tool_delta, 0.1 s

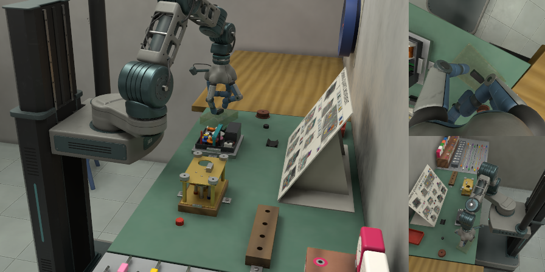R 64 561 1546, 0 100 -1, 55 1 83, 51, tips 0 -35 158, -23 0 98, 0 35 158, -21 0 124. Base. Camera 617, 1 40 92, 100 -2 0

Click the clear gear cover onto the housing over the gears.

R500500507500500500499t500499500i500500500m500500500r500500500 B500500500
